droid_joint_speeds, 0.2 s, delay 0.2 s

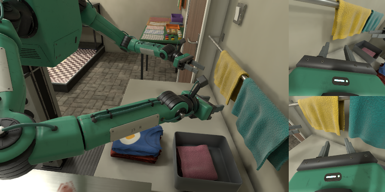R joints 55 50 -67 92 68 -13 0, 759 -213 221, 76 59 -29, 61 -79 -1, 50. L joints 42 32 -51 93 34 -18 16, 754 81 218, 77 -61 -16, -62 -78 -1, 50. Torso joints 685. Base. Camera 561 -734 571, -8 83 -55, 99 11 3

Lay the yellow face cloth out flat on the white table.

[0.00, 0.00, 0.00, 0.00, 0.00, 0.00, 0.00, 0.54, 0.01, 0.00, 0.00, 0.00, 0.01, 0.00, 0.00, 0.54, 0.000, 0.000, 0.000, 0.00]
